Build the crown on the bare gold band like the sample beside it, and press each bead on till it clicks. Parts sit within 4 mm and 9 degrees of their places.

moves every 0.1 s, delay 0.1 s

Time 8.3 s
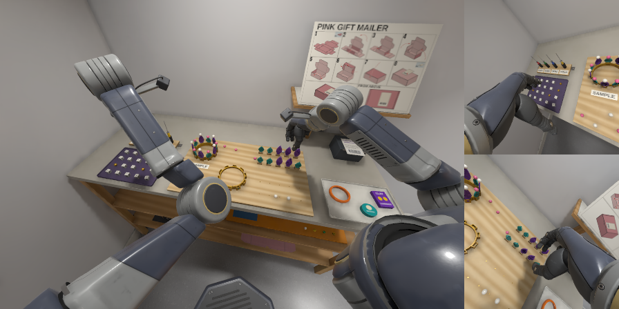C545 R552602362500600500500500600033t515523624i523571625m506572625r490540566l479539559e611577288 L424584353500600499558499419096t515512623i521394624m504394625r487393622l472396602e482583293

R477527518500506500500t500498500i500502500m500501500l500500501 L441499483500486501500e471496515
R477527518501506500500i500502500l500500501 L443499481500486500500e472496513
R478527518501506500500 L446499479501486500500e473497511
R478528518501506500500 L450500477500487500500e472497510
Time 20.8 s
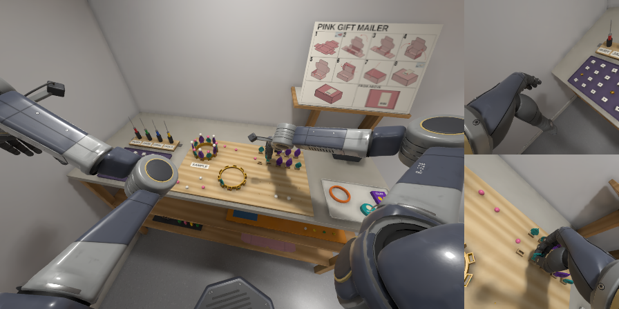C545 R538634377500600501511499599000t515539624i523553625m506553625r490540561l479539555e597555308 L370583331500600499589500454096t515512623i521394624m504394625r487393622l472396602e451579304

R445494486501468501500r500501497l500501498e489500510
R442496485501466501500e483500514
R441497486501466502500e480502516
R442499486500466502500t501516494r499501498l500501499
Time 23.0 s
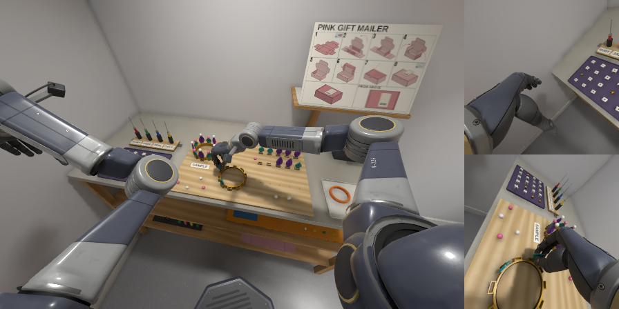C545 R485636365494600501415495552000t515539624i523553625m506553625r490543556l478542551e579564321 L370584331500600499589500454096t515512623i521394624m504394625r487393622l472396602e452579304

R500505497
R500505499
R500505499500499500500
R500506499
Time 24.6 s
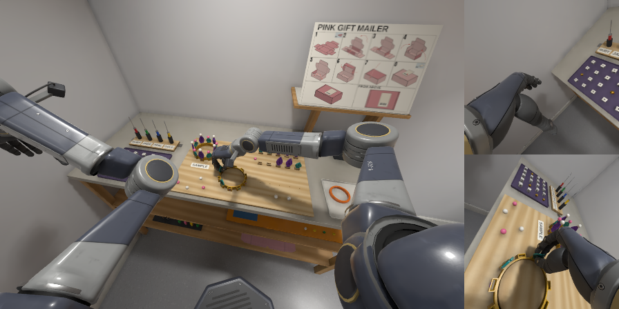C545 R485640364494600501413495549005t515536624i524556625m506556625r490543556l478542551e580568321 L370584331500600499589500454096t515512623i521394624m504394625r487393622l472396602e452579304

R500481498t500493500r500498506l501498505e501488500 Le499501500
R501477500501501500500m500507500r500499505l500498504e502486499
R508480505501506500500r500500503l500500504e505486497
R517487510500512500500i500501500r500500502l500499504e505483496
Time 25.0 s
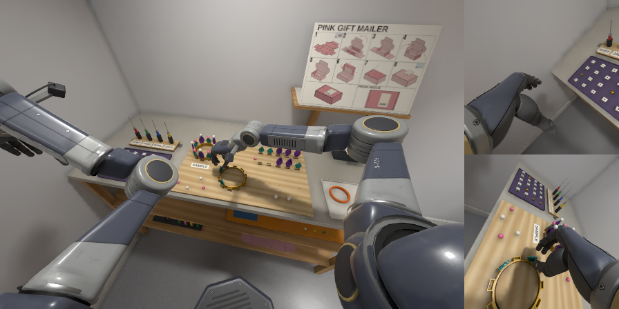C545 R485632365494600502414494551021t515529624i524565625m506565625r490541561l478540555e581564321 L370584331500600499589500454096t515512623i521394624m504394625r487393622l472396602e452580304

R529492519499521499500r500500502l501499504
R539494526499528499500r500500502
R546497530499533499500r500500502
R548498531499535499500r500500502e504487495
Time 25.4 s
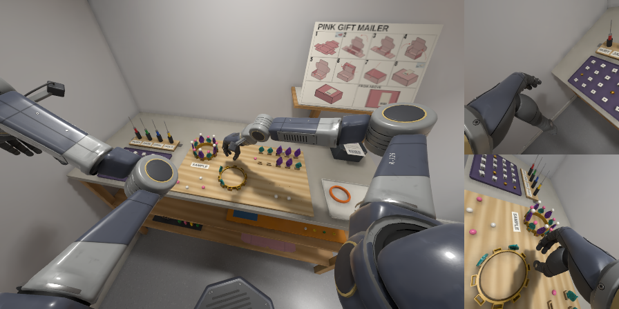C545 R500628374496600502436496577022t515528624i524566625m506566625r490541563l479539559e584555318 L370584331500600499589500455096t515512623i521394624m504394625r487393622l472396602e452579304

R549500533499536498500r500500502e500490498
R549501533499536499500e497496501
R547503532499535499500e495500503
R545505530499532499500e492505506
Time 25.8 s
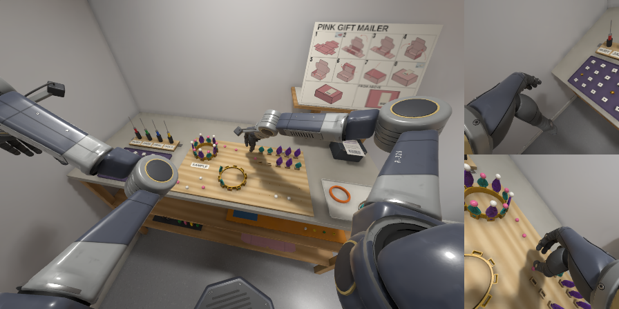C545 R521629389499600501485498599023t515528624i524566625m506566625r490541565l479539559e586551316 L370584331500600499589500454096t515512623i521394624m504394625r487393622l472396602e451579304

R535508523499525499500e491507507
R524509515500518499500
R512512507500510500500
R503514501500503500500
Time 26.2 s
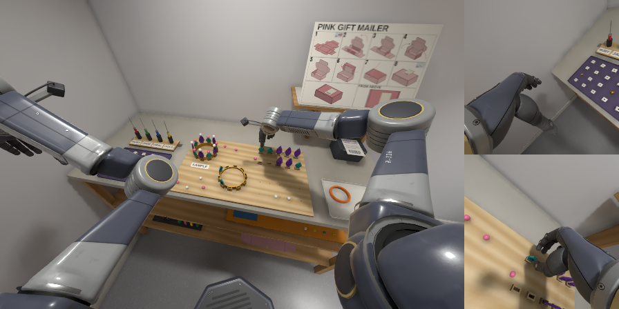C545 R536633398500600500520500598023t515528624i524566625m506566625r490541566l479539559e583553318 L370584331500600499589500454096t515512623i521394624m504394625r487393622l472396602e451579304

R499509499
hold
hold
hold
hold
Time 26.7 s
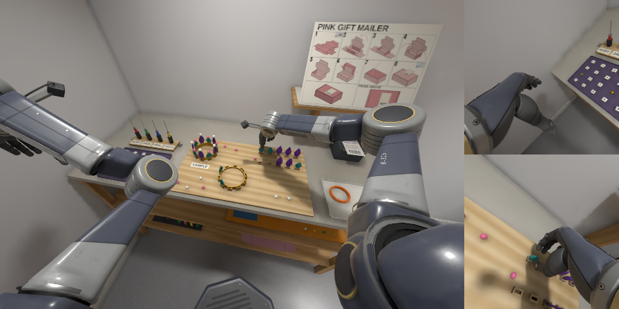C545 R536636398500600500520500598023t515528624i524566625m506566625r490541566l479539559e582556319 L370584331500600499589500454096t515512623i521394624m504394625r487393622l472396602e451579304

hold
hold
R499499498
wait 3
R500505499t500505500i500495500m500495500
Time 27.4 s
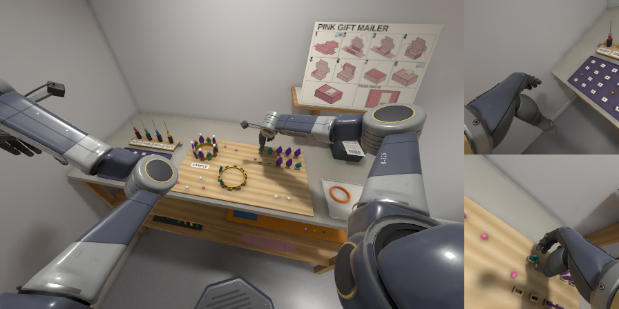C545 R535636398500600500520500598023t515528624i524566625m506566625r490541566l479539559e582556319 L370584331500600499589500454096t515512623i521394624m504394625r487393622l472396602e451579304

R501510500
R501511500t500505500i500495500m500495500
R500509499t500505500i500495500m500495500
Rt500504500i500495500m500495500
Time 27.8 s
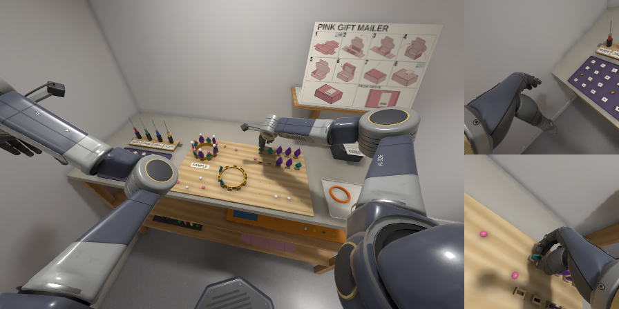C545 R536640398500600500520500598012t515533624i524560625m506561626r490541566l479539559e582558319 L370584331500600499589500454096t515512623i521394624m504394625r487393622l472396602e451579304

R500501498t500504500i500495500m500495500
Rt500505500i500495500m500494500
Rt500505500i500495500m500494500
Rt500502500m500497500
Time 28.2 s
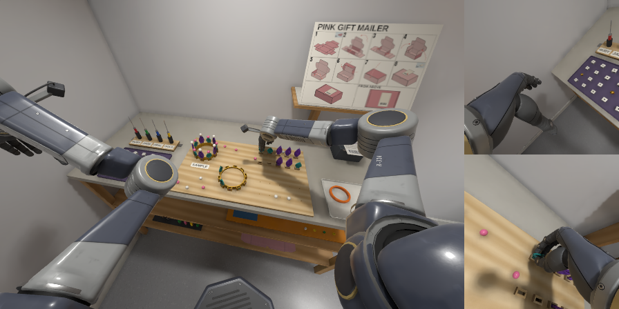C545 R536641398500600500520500598002t515538625i524555626m506554626r490541566l479539559e582559319 L370584331500600499589500454096t515512623i521394624m504394625r487393622l472396602e451579304

Rt501507497i499497498m500497497
Rt501514494i498495497m500495496r500500497l500500498
R500498499t502519492i498493496m500493495l501500497
R500488499t502517493r500500497e497492501
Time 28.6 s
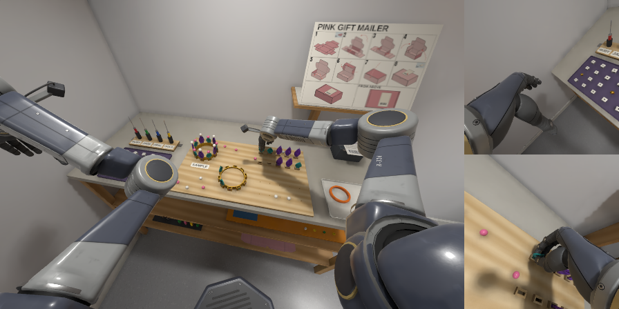C545 R536641398500600500520500598000t515539624i524554625m506554625r490541564l479539558e582559319 L370584331500600499589500454096t515512623i521394624m504394625r487393622l472396602e451579304

R499479497t502515494i498492497m499492496r500500497l501501497
R494480489500497500500r500500497
R488486479500494500500l500500498
R480490466501490500500r500500497l500500498
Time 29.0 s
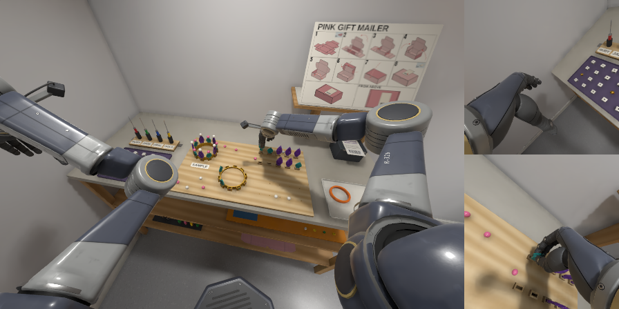C545 R534634395500600500517500599000t515540624i524554625m506554625r490541561l479540555e583554318 L370584331500600499589500454096t515512623i521394624m504394625r487393622l472396602e452579304

R474492455502486501500e509486491
R471494447501484501500r500501497l500501498e512492490
R470496445501483501500e515507491
R469498445501483501500e511508494
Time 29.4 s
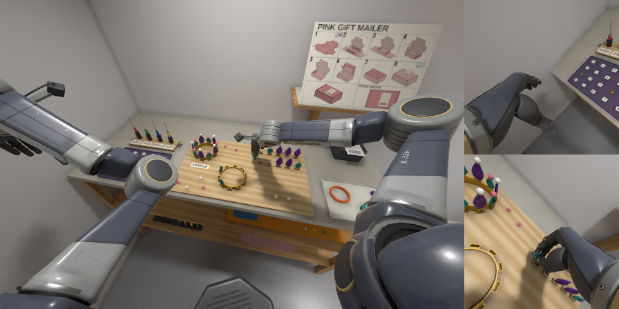C545 R523631376499600503496497600000t515540624i524554625m506554625r490541558l479540553e588549314 L370584331500600499589500454096t515512623i521394624m504394625r487393622l472396602e452579304

R469500445501483501500r499501499l500501499e503503498
R470501447501484501500
R472503451500485501500
R479506462500488501500r500501499l500501499
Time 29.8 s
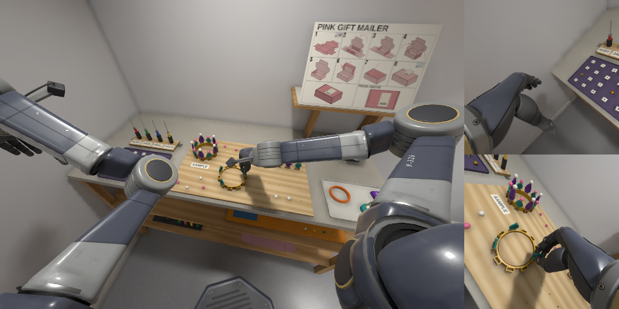C545 R509632353497600504472495596000t515540624i524554625m506554625r490542557l478541551e591552312 L370584331500600499589500455096t515512623i521394624m504394625r487393622l472396602e451579304

R486508475500492500500e494508506
R493506487e494503505
hold
hold
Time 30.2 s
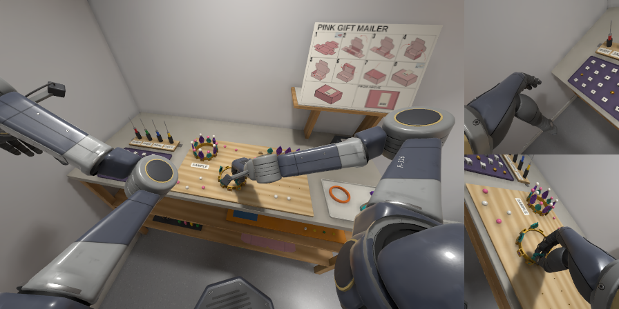C545 R504634344496600504462495593000t515540624i524554625m506553625r490543556l478542551e590555314 L370584331500600499589500454096t515512623i521394624m504394625r487393622l472396602e451579304

hold
R500499499500500501500
hold
R500500499500499500500
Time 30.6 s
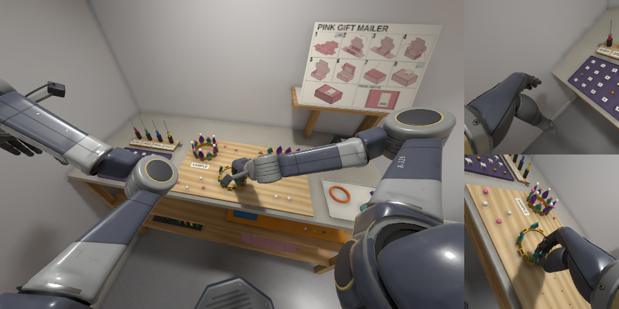C545 R504634344495600504462495593000t515540624i524554625m506553625r490543556l478542551e590555314 L370584331500600499589500454096t515512623i521394624m504394625r487393622l472396602e451579304

R501503498500498500500
R502505497500498501500
R502505497
R501504499
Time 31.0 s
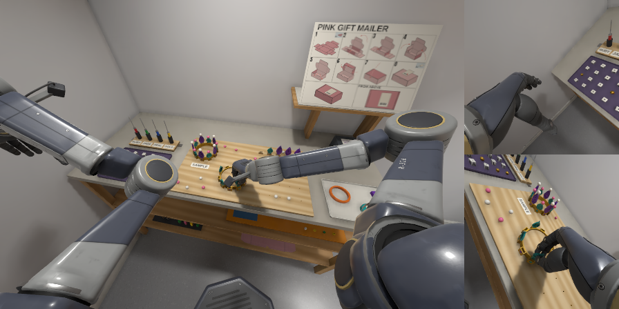C545 R504636343495600503460495592000t515540624i524554625m506553625r490543556l478542551e591556313 L370584331500600499589500454096t515512623i521394624m504394625r487393622l472396602e452579304

R500505499
R499506499
R500505499
R500504499
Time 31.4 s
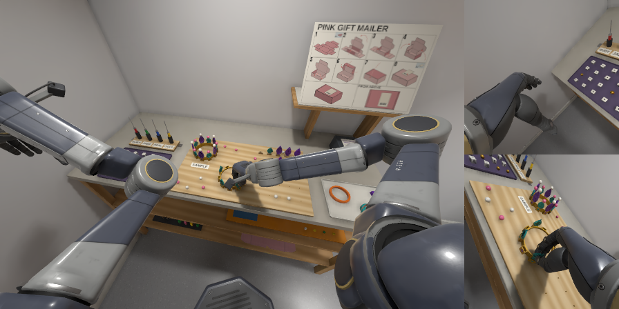C545 R504638343494600503460495592000t515540624i524554625m506553625r490543556l478542551e591559313 L370584331500600499589500454096t515512623i521394624m504394625r487393622l472396602e451579304

R500503499
hold
hold
hold
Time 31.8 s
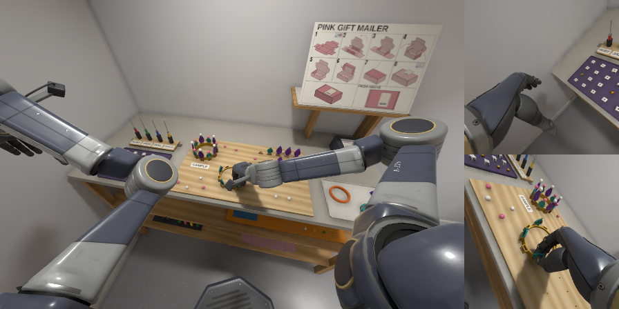C545 R504640343494600503460495592000t515540624i524554625m506553625r490543556l478542551e591560313 L370584331500600499589500454096t515512623i521394624m504394625r487393622l472396602e451579304

R500500499t501508498i499496499m500496499
R500501499t500501500i500499500m500499500
Rt500498500i500501500m500501500
R500499499t500498499i500503499m500503499
R500494499t500497499i500504499m500504499
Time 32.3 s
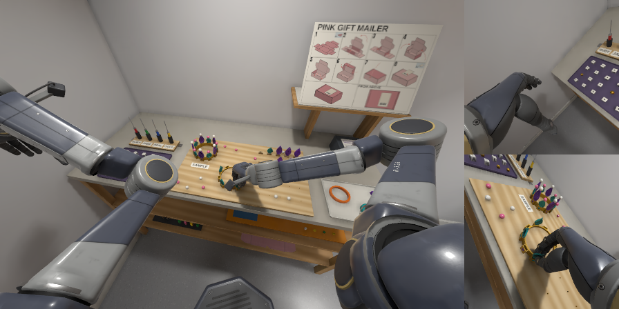C545 R504640343494600503460495592002t515537624i524555625m506555625r490543556l478542551e591560314 L370584331500600499589500454096t515512623i521394624m504394625r487393622l472396602e451579304

R500487499t500492500i500509500m500509500r500499502l500499501
R500481499t500492501i500509501m500509501r500497503l501497503e499481498
R501478500r500498506l501497505
R506481508499503500500t500497500r500499504
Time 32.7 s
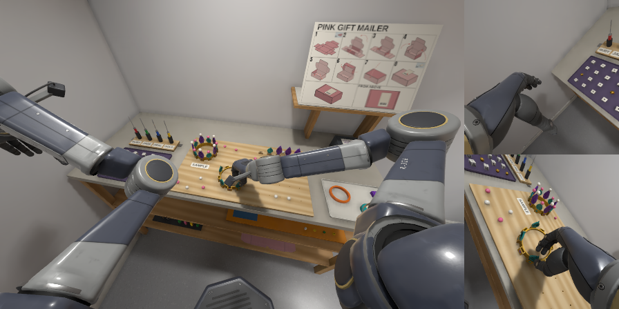C545 R505634343495600504460495592019t515530624i524564625m506564625r490540558l478540553e591556313 L370584331500600499589500454096t515512623i521394624m504394625r487393622l472396602e451579304

R515487518499507499500r500500503l500500505e507496493
R525492532499511499500t500499500r500500502e513506491
R534495543499514499500r500500502e509502492
R538498548499516499500r500500502l501500502e505498495
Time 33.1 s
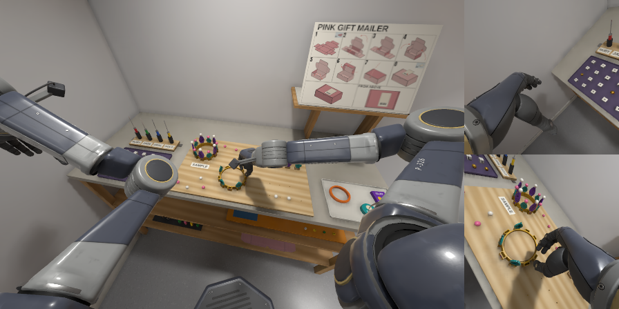C545 R513629354496600502472497596022t515528624i524565626m507565626r490540562l478539558e595553310 L370584331500600499589500454096t515512623i521394624m504394625r487393622l472396602e452579304

R539499550500517499500r500500502e501500499
R540500550500517498500r500500502e497502503
R540501550499517498500r500500502e495506506
R538503549499517499500e492508509
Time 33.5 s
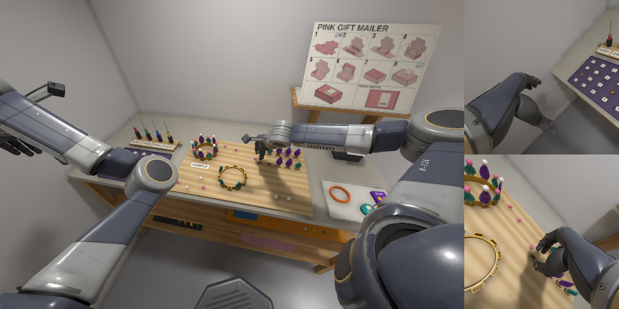C545 R531629377499600502497498600022t515528624i524565626m507565626r490540565l479539560e596552308 L370584331500600499589500454096t515512623i521394624m504394625r487393622l472396602e451579304

R536506546499516499500e489509511
R529508535500512499500
R519509523500508499500
R509511511
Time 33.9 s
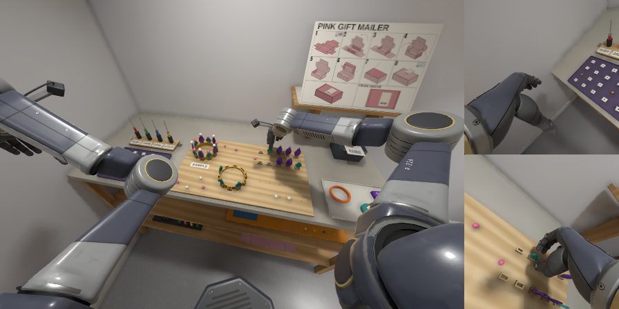C545 R545632394499600500518501598022t515528624i524565626m507565626r490540566l479539560e593556312 L370583331500600499589500454096t515512623i521394624m504394625r487393622l472396602e451579304

R502512503
R499508499
hold
hold
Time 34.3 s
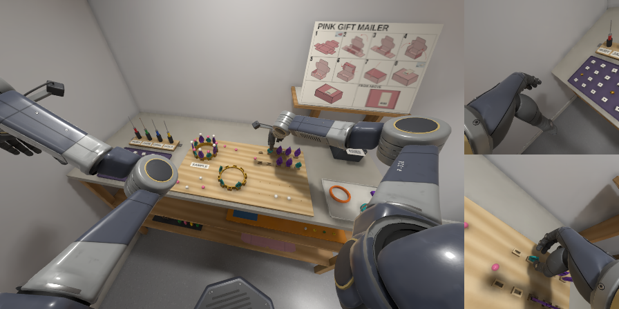C545 R546636396500600500520500598022t515528624i524565626m507565626r490540566l479539560e591560313 L370583331500600499589500455096t515512623i521394624m504394625r487393622l472396602e451579304

hold
R500505498500501500500t500505500i500494500m500494500
R500511498
R500511499i500494500m500494500e496504503
R500508499t500504500i500494500m500494500 Le501497500
